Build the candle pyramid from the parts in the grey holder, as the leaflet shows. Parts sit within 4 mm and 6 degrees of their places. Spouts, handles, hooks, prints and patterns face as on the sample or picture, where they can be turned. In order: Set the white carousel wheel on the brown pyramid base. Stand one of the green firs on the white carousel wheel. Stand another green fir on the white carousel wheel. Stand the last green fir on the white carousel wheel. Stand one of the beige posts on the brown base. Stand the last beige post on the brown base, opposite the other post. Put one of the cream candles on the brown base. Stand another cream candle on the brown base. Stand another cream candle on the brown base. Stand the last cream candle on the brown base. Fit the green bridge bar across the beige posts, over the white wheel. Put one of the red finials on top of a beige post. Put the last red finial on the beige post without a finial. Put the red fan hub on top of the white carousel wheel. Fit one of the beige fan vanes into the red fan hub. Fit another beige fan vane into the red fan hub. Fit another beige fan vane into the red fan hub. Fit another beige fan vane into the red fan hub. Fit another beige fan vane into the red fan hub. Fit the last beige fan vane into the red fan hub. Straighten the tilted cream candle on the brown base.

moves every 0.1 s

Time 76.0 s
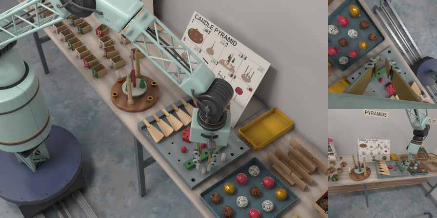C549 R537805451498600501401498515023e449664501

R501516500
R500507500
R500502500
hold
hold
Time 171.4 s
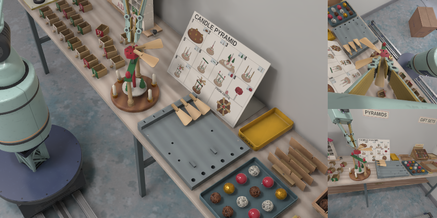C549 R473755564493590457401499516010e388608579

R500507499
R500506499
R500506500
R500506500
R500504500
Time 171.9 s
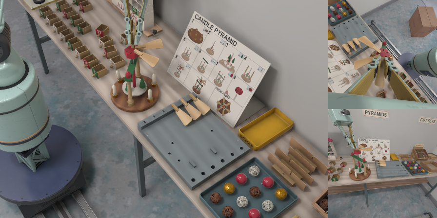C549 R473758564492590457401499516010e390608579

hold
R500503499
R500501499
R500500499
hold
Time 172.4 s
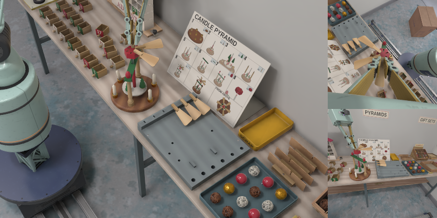C549 R473758564492590457401499516010e390608579

hold
hold
R500500500500500500510
R500500500500500500506
hold
hold
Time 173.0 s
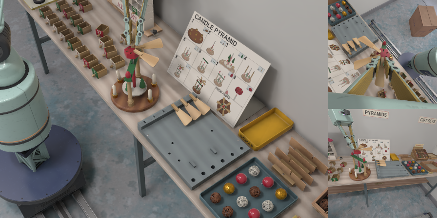C549 R473758564492590458401499516020e390608579

hold
hold
hold
hold
R501488500
R503475500
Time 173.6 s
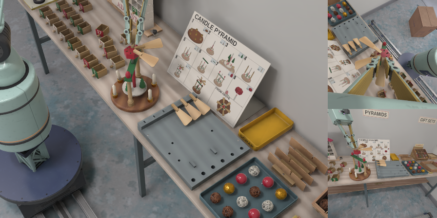C549 R474755564493590457401499516017e389608579

R512463500502498500500
R524461500505496499500
R539470498510492499500
R551485495515487499500
R558507487518484500500
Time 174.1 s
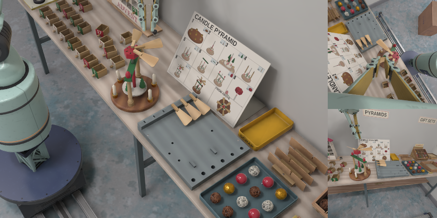C549 R491741563498596473400498501017e387607574

R555522479519483500500
R546533472519483500500
R536538469519484500500
R527543465519484500500
R520547463519484502500
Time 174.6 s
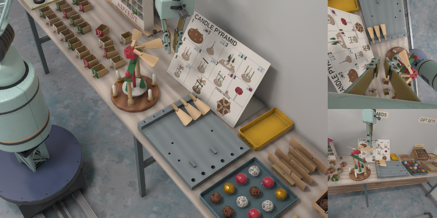C549 R511759548496600506404497472017e410616558

R513548462518484503500
R508548464517485504500
R504546466516486505500
R503547469514487506500
R501548471512488506500
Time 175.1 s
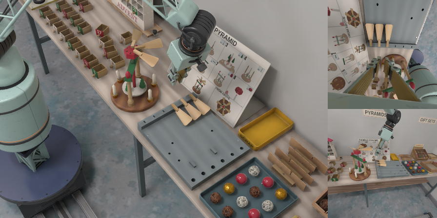C549 R515784531480593532415500447017e436637535

R499552475508491505500
R498553479505495503500
R498546487
R499533494
R500520499
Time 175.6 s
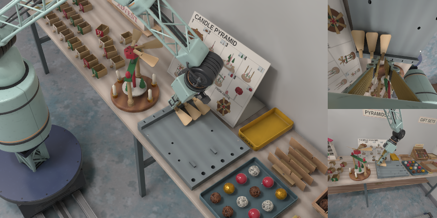C549 R514806523473589537419500442017e451655523

R500513500
R500506500
hold
hold
hold
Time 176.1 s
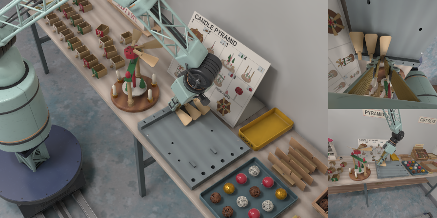C549 R514808523474589536419500442017e452656523

R500501500500500500483
hold
hold
hold
hold
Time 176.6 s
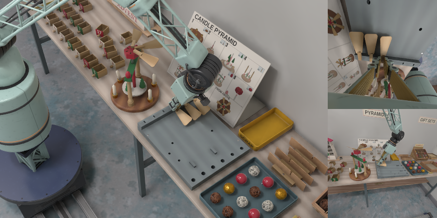C549 R514808523474589536419500442010e452656523

hold
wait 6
R500491500
R500481501
R500471501
R500464504
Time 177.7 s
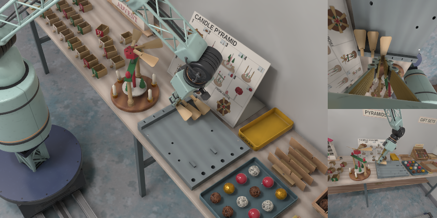C549 R514800523475590536419500442010e449652524

R499453509500505501500
R498445515500512503500
R497442520501522504500
R497445523501530505500
R496450523501535505500
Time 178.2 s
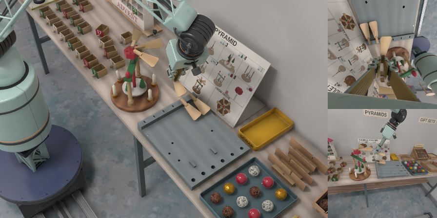C549 R513772533484589542404495474010e434636531

R496454523500537505500
R494455522499537504500
R493455523498536503500
R491456523498536503500
R490457523497536503500
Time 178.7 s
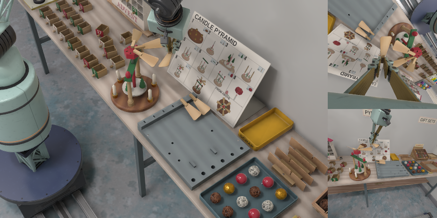C549 R510751543505590542406490534010e407617541

R489458521497535502500
R487459520496533501500
R486463518497530501500
R486466517497528501500
R486469515497527501500
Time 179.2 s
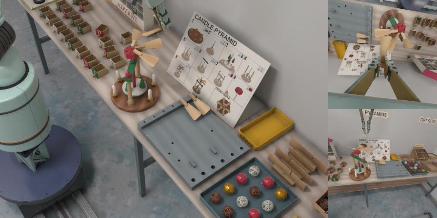C549 R502729554526593526446492583010e377604556

R484471514497525501500
R482473512497524500500
R482475511498524499500
R479478510498523499500
R478479508498523500500
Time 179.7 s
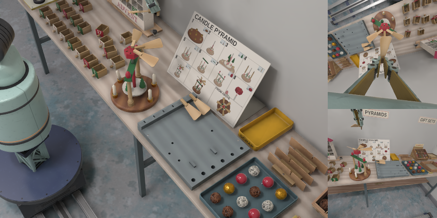C549 R492716560535593507486497599010e353599564

R477482507498523500500
R474486506498523499500
R475492504498520499500
R484496502499512500500
hold
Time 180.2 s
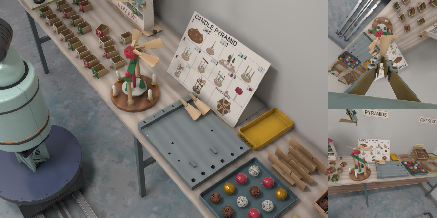C549 R481711562538592492518501598010e337598566

hold
R500501500501500501500
hold
R499502500500501499500
R499512500500502499500
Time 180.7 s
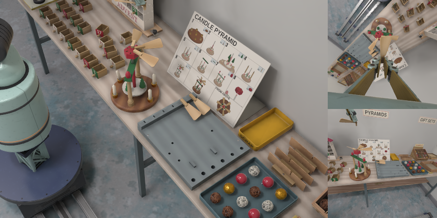C549 R481711562537593493519500598010e337598566

R498524500500504499500
R495535499500509498500
R489540499499515498500
R484540500499519497500
R480538500499520498500
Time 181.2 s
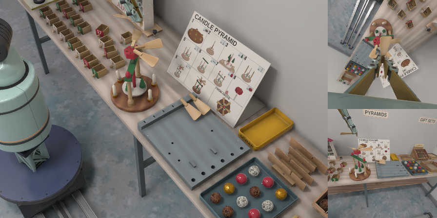C549 R476731562538591483542500591010e340598566

R476535499499519498500
R474534499499518498500
R476534499500515499500
R480534499500510500500
R487529499501505501500
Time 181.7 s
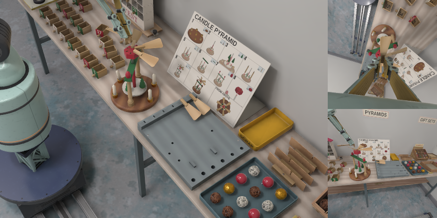C549 R465749561535589472563499578010e344598568

R494519500501502501500
R498510500
R501505500
hold
hold
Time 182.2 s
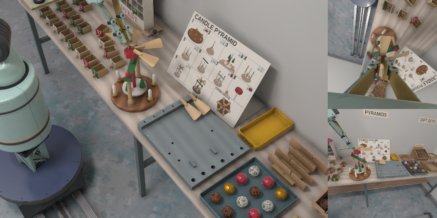C549 R464753561534590473564499577010e348598568

hold
R499500500
R499501500
R499501500
R500502500
R500503500
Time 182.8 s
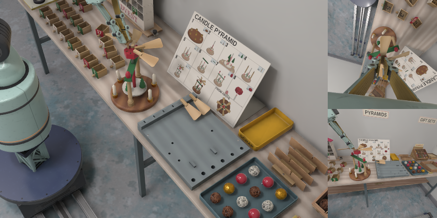C549 R464753561535590473563499577010e348598568

R500504500
R500504500
R499504500
hold
hold
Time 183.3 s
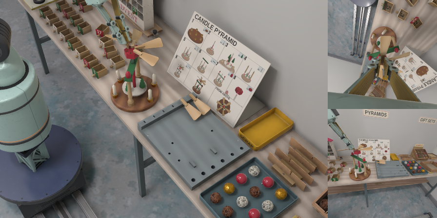C549 R464754561535590473563499577010e349599568

hold
R500504500
R500506500
R500508500
R500509500
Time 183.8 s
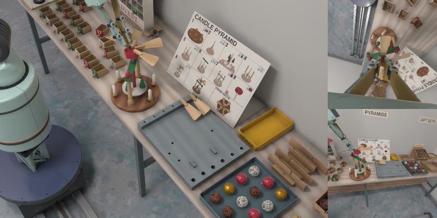C549 R464756561535590473564499577010e350599569

R500508500
R501507500
R501505500
R501505500
hold
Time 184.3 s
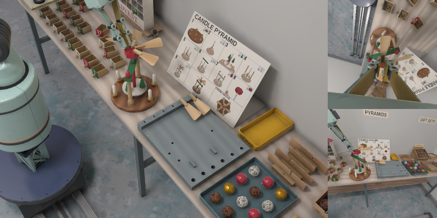C549 R464758561534590473563499577010e352599569

R500503499
R500501499
R500500500
R500499500
hold
hold
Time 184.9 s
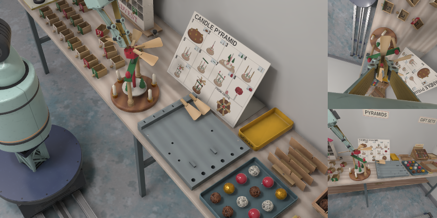C549 R464758561534590473563499577010e352599569

hold
R500499500500500500510
R500500500500500500506
hold
hold
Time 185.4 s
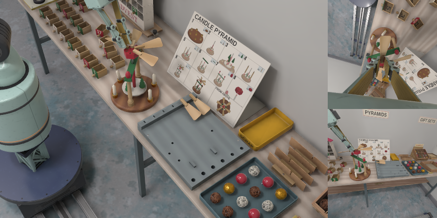C549 R464758561534590473563499577017e352599569

hold
hold
R501488500
R504476498
R512464493502501503500
R523462487505502506500
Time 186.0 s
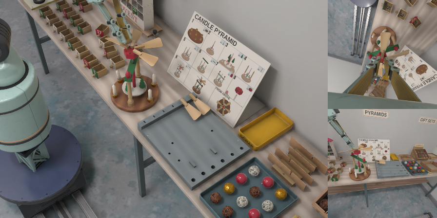C549 R466749560533591474564499577017e347598568

R534469481508504510500
R540480478510505512500
R545492477511505513500
R543498476511505513500
R543504476511505512500
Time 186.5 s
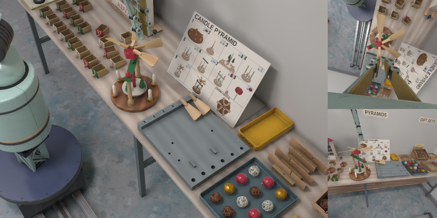C549 R485739550511599490570499572017e371602564

R541511477511505511500
R538514478511505510500
R537517480511505509500
R535521481511505509500
R532524482512505509500
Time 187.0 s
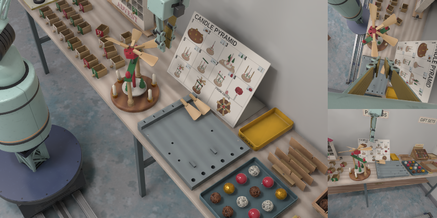C549 R505746539491599511576500565017e406615552

R531527483512504509500
R528531484512504509500
R526536486512505508500
R523541487511504507500
R520550489508503505500
